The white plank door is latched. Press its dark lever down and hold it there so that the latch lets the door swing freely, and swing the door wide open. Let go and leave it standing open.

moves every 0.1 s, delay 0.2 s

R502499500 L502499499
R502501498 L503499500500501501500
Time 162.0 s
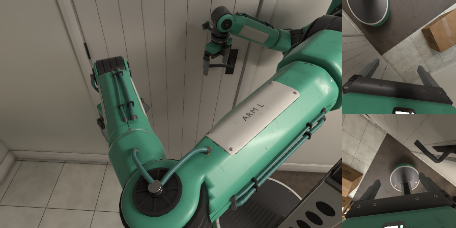C548 R546655460500600500575500566110e632637474 L465642364500600500425500434110e500573278

R502505496e501498503 L505500503501502502500
R503511492e503497506 L507501506501504503500
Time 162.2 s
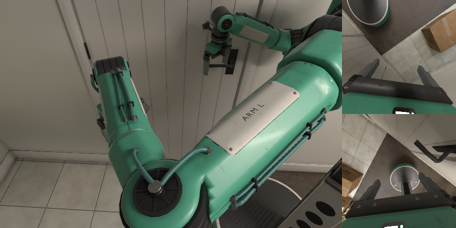C548 R546655460500600500575500566110e632637474 L465642364500600500425500434110e500573278

R504517489e504497508 L509503509501505504500
R506525484e506496511 L512505514501507505500
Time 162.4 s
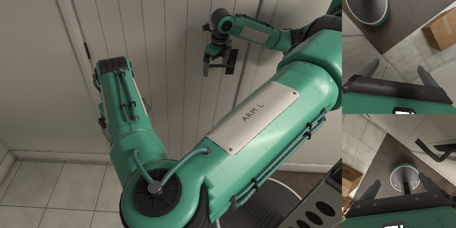C548 R546657459500600500575500566110e632636474 L466643365499600501424500435110e500573278

R509532481e509500507 L515507519502510507500
R512539478e513509495 L519508525503513509500
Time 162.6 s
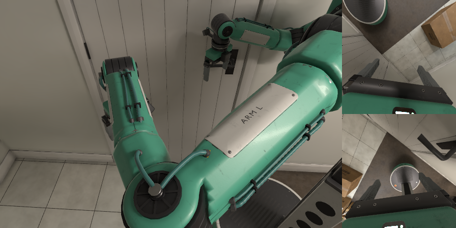C548 R547662456500600500575500566110e633636476 L468644367495600502421497439110e500575279

R517545478e516515487 L523510530504515511495
R520548477 L526511535504516513500
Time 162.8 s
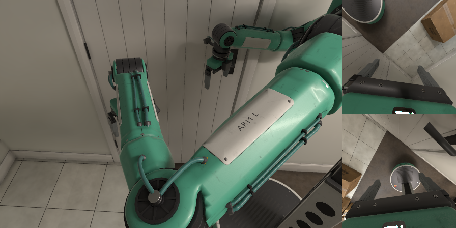C548 R548669451500600501575500566110e635636478 L471646372490599504416494446110e500580280

R522548478 L529513539505518515496
R524547480 L531514542506520516500
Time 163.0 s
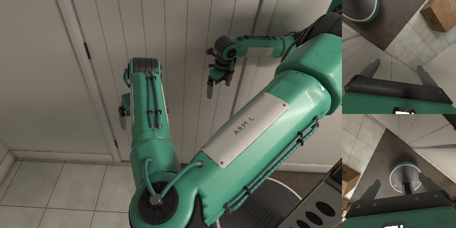C548 R552680447500600500576500565110e639639475 L476648379482598509411488456105e501587282

R527546483 L533514544507521516495
R530546486 L535513546507521517500
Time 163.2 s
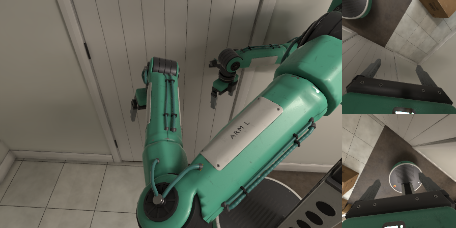C548 R556691442500600500576500565110e643643472 L482651388473595516408479468101e502595285

R532546488e528509493 L537512547507520518494
R534545490e528507495 L538511548507520518500
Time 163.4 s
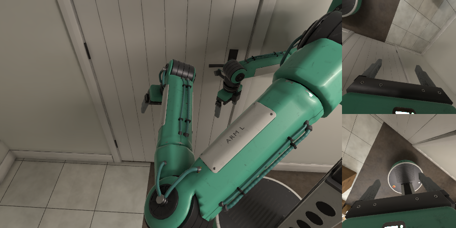C548 R562701439500600500576500565110e649646469 L489654397465590525407469481096e504604289

R536544492 L538512548507520518494
R537543494 L538511547508519518500
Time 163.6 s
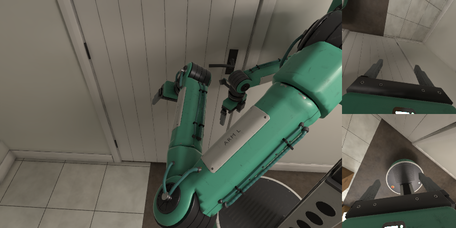C548 R569711436500600500576500565110e655648467 L497657408458583536410457493090e507614295

R538542495 L540511546508519519493
R540541497 L541510546508519519500
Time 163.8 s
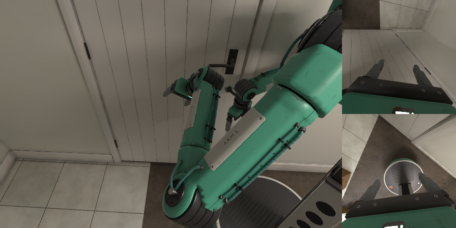C548 R577721434500600500576500565110e662649465 L506659418453575547416446503084e511622301

R541540498 L542510547507519519493
R539537500e524499499 L542509547507518520500e519524528
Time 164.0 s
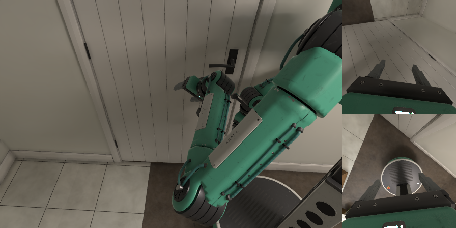C548 R585730433500600500576500565110e668651464 L514662428451565558426434511077e515630306

R536533501 L543509546508517521495e518522529
R529526502 L542509544507517520500
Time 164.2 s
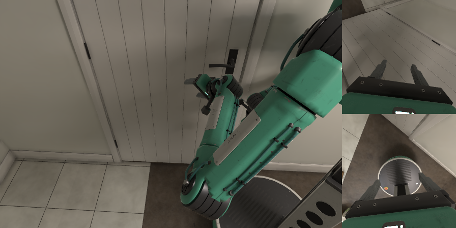C548 R593739433500600500576500565110e674651462 L524664439451554568438423517070e520636311

R524520501 L541509540506516519497
R517514500 L537507536505514519500
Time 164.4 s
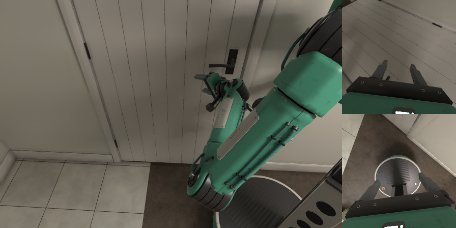C548 R601746434500600500576500565110e679651462 L533665449452542577453414519065e524641318

R513510501 L534506532505511517500
R508506500 L529506527504510515500e509508525
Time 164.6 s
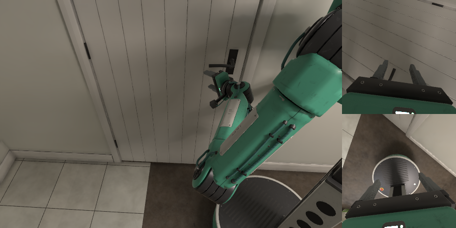C548 R605750434500600500576500565110e682651461 L542667457456532584468407519062e528645324

L525505522503508513500e505505522
L520503518502506511500
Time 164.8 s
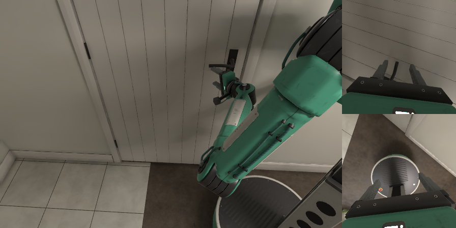C548 R607752434500600500576500565110e683651461 L549668464459524588482403518062e532648330

R500499500 L517503514501505508500
L512502509500504506500
